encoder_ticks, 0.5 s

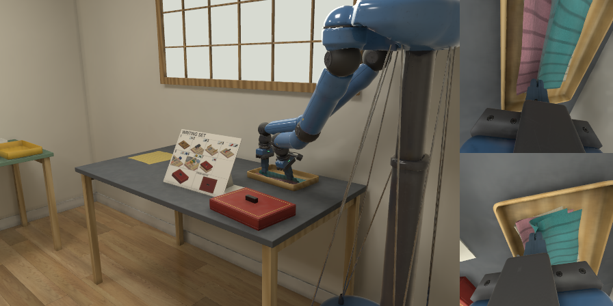R joints 5 39 39 0 -78 7, 635 -269 46, 0 0 -100, -22 -98 0, 2. L joints -41 34 43 23 -67 21, 466 -225 47, -9 -40 -91, -20 -89 41, 2. Torso joints 770. Base. Camera -344 1499 654, 55 -80 -25, -83 -56 -2
2110,2488,2490,2048,1165,2131,2,1582,2437,2542,2310,1284,2292,2,770,0,0,2048

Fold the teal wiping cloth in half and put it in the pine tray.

2103,2486,2499,2050,1163,2117,1,1580,2428,2559,2302,1280,2316,0,770,0,0,2048
